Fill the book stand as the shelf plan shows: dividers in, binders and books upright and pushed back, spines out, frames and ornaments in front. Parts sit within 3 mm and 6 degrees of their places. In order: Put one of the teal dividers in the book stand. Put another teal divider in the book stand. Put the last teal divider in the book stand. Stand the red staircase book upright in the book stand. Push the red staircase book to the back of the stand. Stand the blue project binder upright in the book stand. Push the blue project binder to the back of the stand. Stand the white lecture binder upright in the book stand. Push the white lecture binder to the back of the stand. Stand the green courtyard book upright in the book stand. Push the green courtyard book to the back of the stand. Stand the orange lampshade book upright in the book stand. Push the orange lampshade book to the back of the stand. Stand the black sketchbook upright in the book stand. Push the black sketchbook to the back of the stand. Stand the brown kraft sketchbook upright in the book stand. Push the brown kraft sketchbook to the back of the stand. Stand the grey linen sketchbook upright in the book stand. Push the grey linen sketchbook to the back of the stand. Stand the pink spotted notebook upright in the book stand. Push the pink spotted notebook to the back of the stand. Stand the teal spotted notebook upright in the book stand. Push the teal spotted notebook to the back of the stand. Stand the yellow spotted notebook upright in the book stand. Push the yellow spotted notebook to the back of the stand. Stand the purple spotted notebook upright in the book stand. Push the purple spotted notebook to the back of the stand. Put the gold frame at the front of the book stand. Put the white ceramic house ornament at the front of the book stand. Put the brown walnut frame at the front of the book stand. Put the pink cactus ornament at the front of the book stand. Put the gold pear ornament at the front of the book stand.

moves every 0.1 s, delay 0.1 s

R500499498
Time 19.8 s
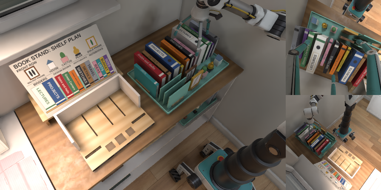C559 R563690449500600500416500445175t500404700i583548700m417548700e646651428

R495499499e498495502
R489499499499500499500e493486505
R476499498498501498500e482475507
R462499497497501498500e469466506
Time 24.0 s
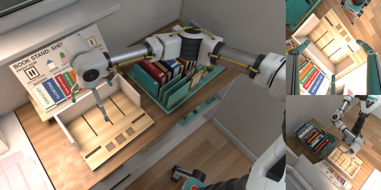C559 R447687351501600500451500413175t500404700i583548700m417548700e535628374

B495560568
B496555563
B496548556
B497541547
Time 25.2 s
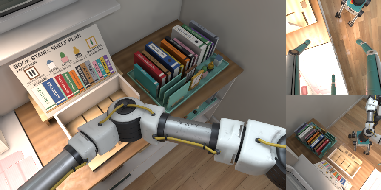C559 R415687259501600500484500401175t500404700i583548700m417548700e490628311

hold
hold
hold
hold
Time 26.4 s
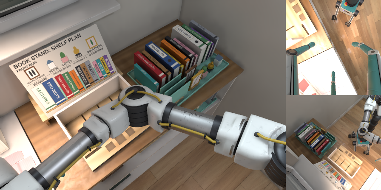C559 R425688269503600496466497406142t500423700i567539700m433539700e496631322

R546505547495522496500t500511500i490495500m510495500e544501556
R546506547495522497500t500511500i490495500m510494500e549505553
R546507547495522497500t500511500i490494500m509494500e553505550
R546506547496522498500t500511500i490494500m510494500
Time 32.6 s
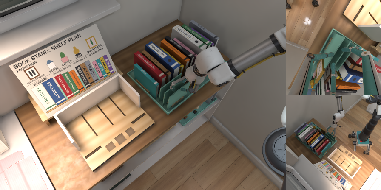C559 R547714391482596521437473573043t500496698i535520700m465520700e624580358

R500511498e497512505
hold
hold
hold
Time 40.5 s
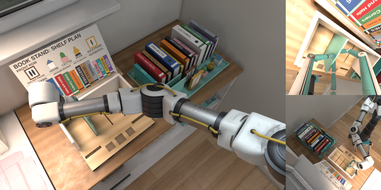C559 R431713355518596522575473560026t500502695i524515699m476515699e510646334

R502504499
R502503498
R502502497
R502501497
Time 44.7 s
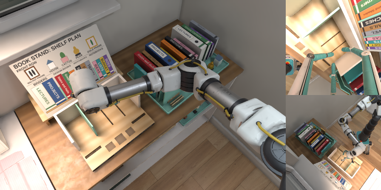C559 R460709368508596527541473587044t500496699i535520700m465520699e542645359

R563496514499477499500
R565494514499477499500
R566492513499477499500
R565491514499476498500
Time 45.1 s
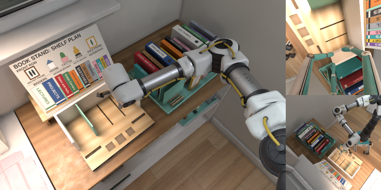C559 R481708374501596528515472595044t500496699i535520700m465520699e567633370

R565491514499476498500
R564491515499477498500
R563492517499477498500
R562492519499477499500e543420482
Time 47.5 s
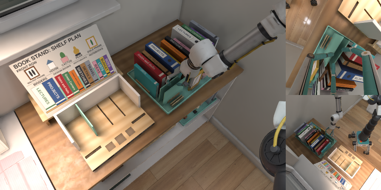C559 R541710397483596520437474573044t500496699i535520700m465520699e609569360

hold
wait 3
R501503499
R501508499
R501514499
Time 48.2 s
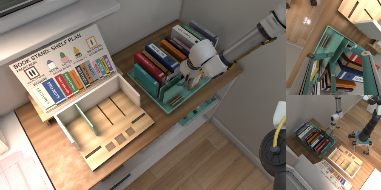C559 R541711397483596520437474573044t500496699i535520700m465520699e609569360

R501517499
R500517499
R500515498
R501509498
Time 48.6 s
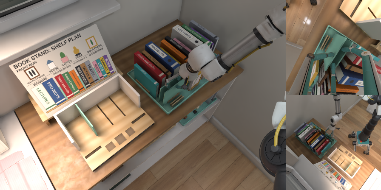C559 R541717397483596520437474573044t500496699i535520700m465520699e609574363

R501504498
hold
hold
Rt500510496i492495500m508495500
hold
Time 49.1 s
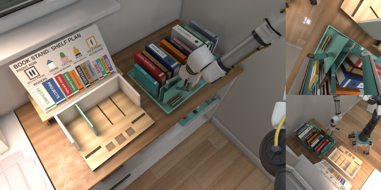C559 R542719397483596520437474573044t500496699i535520700m465520699e609576364

Ri492496500m508495500
Rt500507496i492495499m507495500
Rt500510495i492493499m507494500
Rt500512494i492491498m507492499
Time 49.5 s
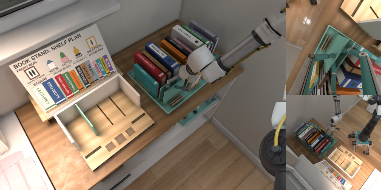C559 R542719397483596520437474573030t500502696i526517700m474517700e609576364

Ri494489498m506490498
Ri495488497m504488497
Ri496487497m503488497
hold
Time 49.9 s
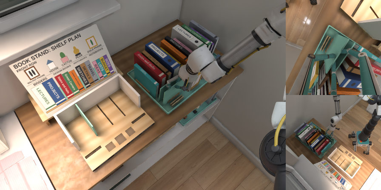C559 R541719397483596520437474573027t500502695i524515700m476515700e609576364

hold
hold
R500491498
R500483498
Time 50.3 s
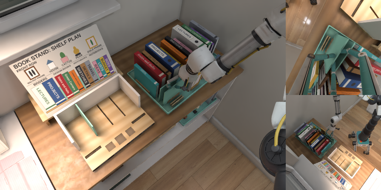C559 R541719397483596520437474573026t500502695i524515700m476515700e609576364

R501468498
R501455498
R501442499e497453477
R500435497
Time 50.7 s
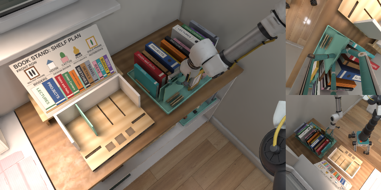C559 R542705397483596520437473573026t500502695i524515699m476515700e609564358

R497432494499502501500
R492436490498504502500
R482454478496508505500
R472478467494513508500
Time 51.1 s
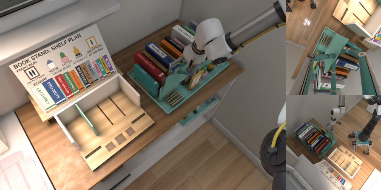C559 R540685396481596520440473575026t500502695i524515699m476515700e608550348

R466504462492516512500
R463522463492517513500
R459532465493518514500
R456534468495519512500
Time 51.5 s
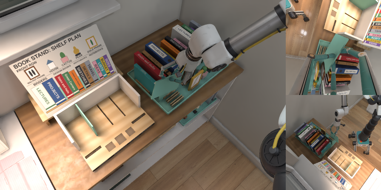C559 R528686383473595516459473587026t500502695i524515699m476515700e610551349

R452530473497520509500
R450525478499522506500
R449519483500523503500
R450514487501524501500
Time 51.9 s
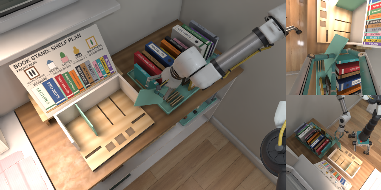C559 R511697375468593520484474595026t500502695i524515699m476515700e611575362

R452509490501524500500
R453507492501524498500
R453505494500523497500
R454504494500523496500
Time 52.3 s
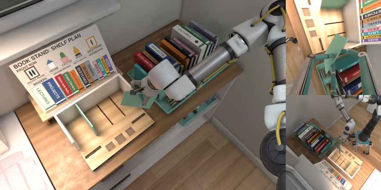C559 R493702373477593529514474595026t500502695i524515699m476515700e593603373

R455503495499523496500
R456502496499523495500
R456502497499523495500e438551491
R456502497498523495500e438542487
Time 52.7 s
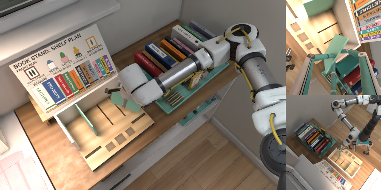C559 R478703372491595531539474589026t500502695i524515699m476515700e572625372

R456502497498522495500
R457503498498522495500
R458505498498522495500
R459507499497522496500
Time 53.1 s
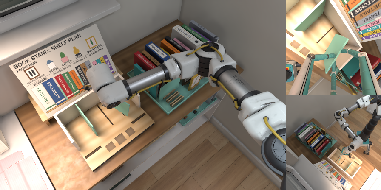C559 R465705372504596529557474578026t500502695i524515699m476515700e556634368

R464509499497519496500
R471510500498516497500
R480511499499511498500
R487511499499507499500
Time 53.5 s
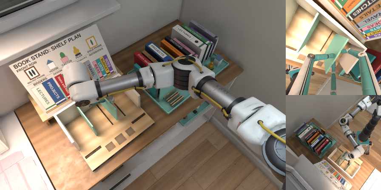C559 R453709371515596523572474564026t500502695i524515699m476515700e537640358

R493510499500504500500
R496507499
hold
hold
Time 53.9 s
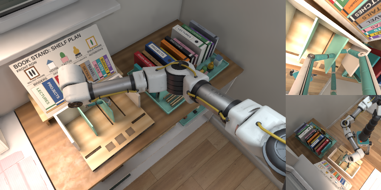C559 R451712371517596521575473561026t500502695i524515699m476515700e531642354

hold
hold
R501498499500501500500
hold
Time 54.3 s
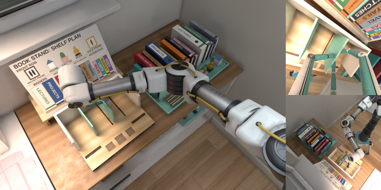C559 R450713371517596522575473561026t500502695i524515699m476515700e531642354

hold
hold
hold
hold
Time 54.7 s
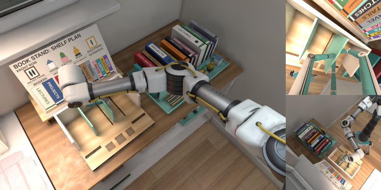C559 R451713371517596521575473560026t500502695i524515699m476515700e531642354

hold
R502498499
hold
hold
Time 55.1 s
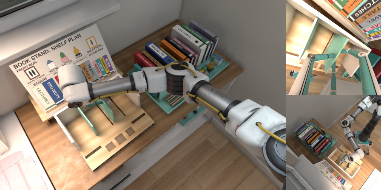C559 R451713371517596521575473560026t500502695i524515699m476515700e531642354

hold
R501498498
hold
hold
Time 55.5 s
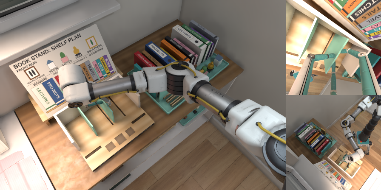C559 R451713371517596521575473560026t500502695i524515699m476515700e531642354

hold
hold
R501498499501500499500
R500498498502500497500
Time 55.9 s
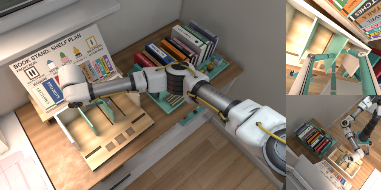C559 R451713371517596521575473560026t500502695i524515699m476515700e531642354

R499499497504500495500
R499500497506500494500
R499500498506501494500
R500499498505501495500
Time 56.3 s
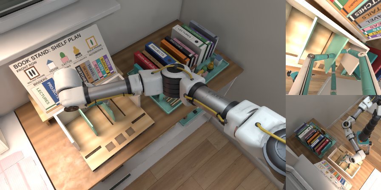C559 R450713371522594526574466559026t500502695i524515699m476515700e528643352

hold
hold
hold
hold
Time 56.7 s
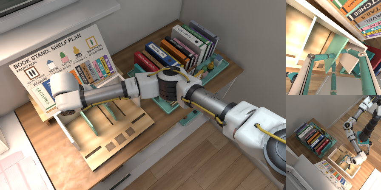C559 R451713371526592529573462557026t500502695i524515699m476515700e524643349

hold
hold
hold
hold
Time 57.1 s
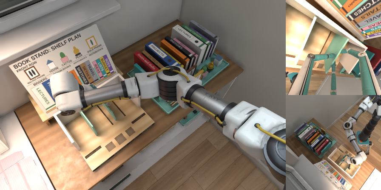C559 R451713371526592529573462557026t500502695i524515699m476515700e524643349

R501498498499500501500
R502498499498499502500
R502498499496499505500
R503497499495499506500e513496511
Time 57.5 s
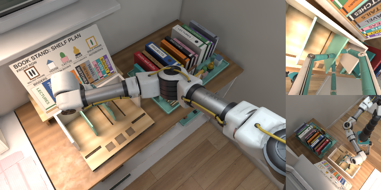C559 R451713371524593527573464558026t500502695i524515699m476515700e525643350

R503497499495500506500
R503497499496500505500
R501498499
hold
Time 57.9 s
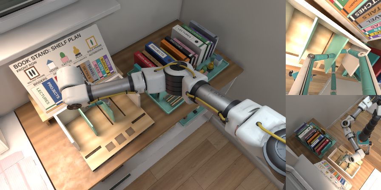C559 R451713371518596522575472560026t500502695i524515699m476515700e530642354

hold
hold
hold
hold
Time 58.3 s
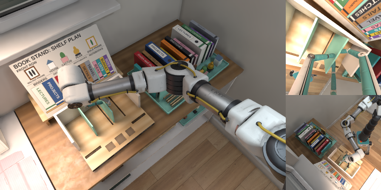C559 R451713371517596522575473560026t500502695i524515699m476515700e531642354

hold
hold
hold
R501498498
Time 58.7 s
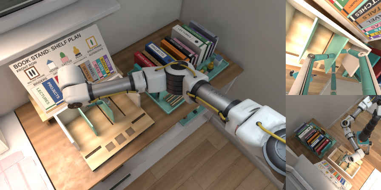C559 R451713371517596522575473560026t500502695i524515699m476515700e531642354

R499498496
R498499495
R497499495
R497499495
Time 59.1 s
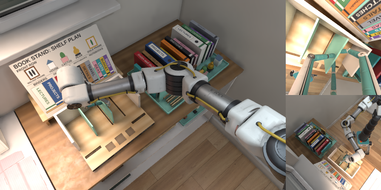C559 R450713370517596522575473560026t500502695i524515699m476515700e530642354

R497499496
R498500496
R499502497
R501503498
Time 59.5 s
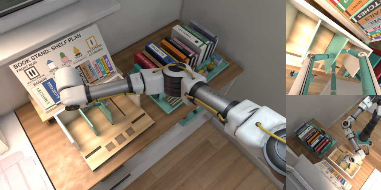C559 R449713369517596522575473560026t500502695i524515699m476515700e529642353

R501504498
R502504498
R502502497
R502501497500500499500
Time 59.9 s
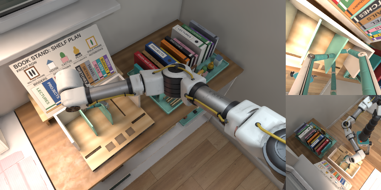C559 R449715369517596522575473560026t500502695i524515699m476515700e528643352

R501500499499500499500
R500501500498500498500
R499501502497501498500
R498501502497501498500
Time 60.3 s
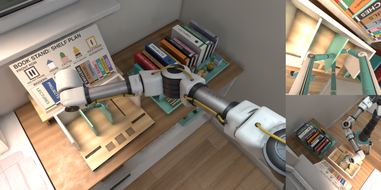C559 R449716369519596520575472561026t500502695i524515699m476515700e528643352

R498502502498500498500
R499503502
R499504501499500499500
R500503500
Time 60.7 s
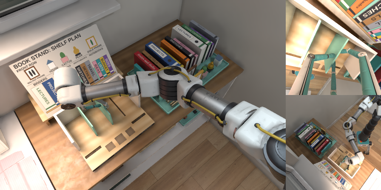C559 R448718370521596518574472561026t500502695i524515699m476515700e525643350

hold
hold
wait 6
Rt500487504i508505500m492505500
Ri509505500m491505500
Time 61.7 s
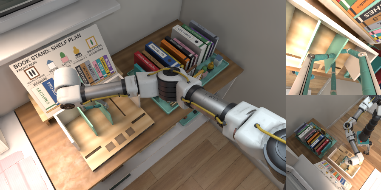C559 R448719370522596517574472561026t500502695i524515699m476515700e524644349

Rt500487505i509506501m491506501
Rt500497502i507504500m493504500
Rt500504500i503501500m497501500
Rt500507499m500499500
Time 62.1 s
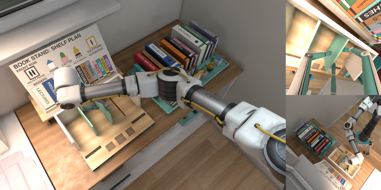C559 R448719370522596517574472561049t500488701i534521700m465521700e524644349

Rt500506498m501499500
hold
hold
hold
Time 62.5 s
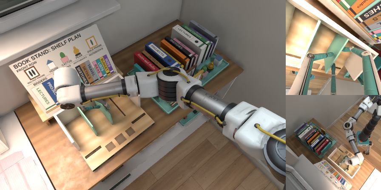C559 R448719370522596517574472561044t500496699i535521700m465520700e524644349

R501492499
R503484499500499500500
R508473501500496500500
R516466503500492501500
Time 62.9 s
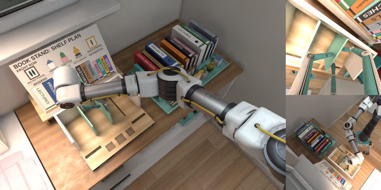C559 R448717370522596517574472561044t500496698i535521700m465520700e524643349

R528471507501487501500e533487527
R538480510501482501500
R545490512501478501500
R548495512500477501500
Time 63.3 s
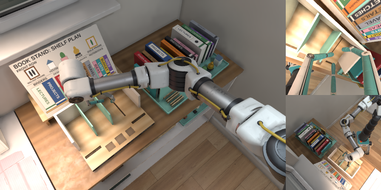C559 R455708373518596521565472570044t500496698i535521700m465520700e535639358

R550497511500477500500
R551498509500477500500
R552498508500477500500
R553497507500477500500
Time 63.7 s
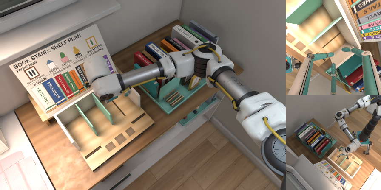C559 R473707378509596526541472587044t500496698i535521700m465520700e561631370

R555495505499476500500
R556494504499476500500
R557493504499477500500
R557493504499477499500
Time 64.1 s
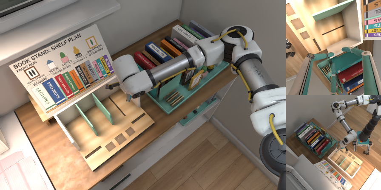C559 R492706381501596528514472595044t500496698i535521700m465520700e583615374

R555493506499477499500
R554493508499477499500e548441488
R552494511499477499500
R549495514499477499500
